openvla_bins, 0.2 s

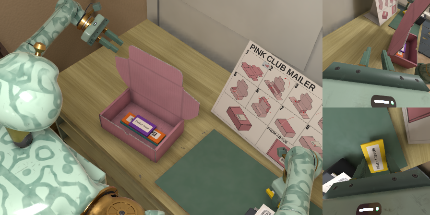R 367 273 1146, 1 62 78, 89 -36 28, 52. L -159 -224 1387, 80 57 19, -37 72 -59, 30. Base. Camera 1118, 0 -63 -78

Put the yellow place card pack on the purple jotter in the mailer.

122 106 105 128 127 127 117 128 128 128 128 128 128 71 128 128 128
